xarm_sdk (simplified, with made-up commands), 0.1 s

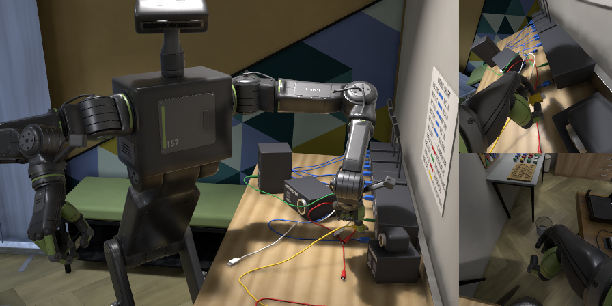R 424 -392 289, 28 47 -84, 60 -77 -22, 8, tips 18 31 106, 18 64 108, 6 44 74, -10 40 66, -21 39 60. L 368 378 87, 11 22 -97, 83 -55 -3, 8, tips 18 -30 107, 18 -61 110, 6 -45 63, -10 -43 56, -22 -42 51. Base. Camera 1278 -610 794, -80 50 -35, 53 85 0
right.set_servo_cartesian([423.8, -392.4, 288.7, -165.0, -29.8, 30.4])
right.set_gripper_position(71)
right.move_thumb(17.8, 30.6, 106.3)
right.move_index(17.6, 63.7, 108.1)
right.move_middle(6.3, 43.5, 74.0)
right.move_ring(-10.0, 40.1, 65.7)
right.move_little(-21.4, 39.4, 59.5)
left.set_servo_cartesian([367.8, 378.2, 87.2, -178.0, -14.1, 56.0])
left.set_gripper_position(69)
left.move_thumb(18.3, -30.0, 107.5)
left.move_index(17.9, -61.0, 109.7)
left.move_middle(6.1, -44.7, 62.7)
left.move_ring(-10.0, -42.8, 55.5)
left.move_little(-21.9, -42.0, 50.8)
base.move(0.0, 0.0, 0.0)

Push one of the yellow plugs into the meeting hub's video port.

right.set_servo_cartesian([423.7, -391.9, 288.9, -165.1, -29.7, 30.4])
right.set_gripper_position(69)
right.move_thumb(17.7, 30.8, 106.3)
right.move_index(17.5, 63.4, 108.1)
right.move_middle(6.2, 43.7, 74.3)
right.move_ring(-10.2, 39.8, 65.9)
right.move_little(-20.7, 39.5, 58.8)
left.set_servo_cartesian([331.6, 418.7, 80.4, -176.8, -13.0, 54.2])
left.set_gripper_position(0)
left.move_thumb(17.5, -38.0, 102.4)
left.move_index(19.6, -49.0, 103.6)
left.move_middle(6.1, -44.5, 63.1)
left.move_ring(-10.0, -43.7, 55.5)
left.move_little(-21.5, -42.0, 50.8)
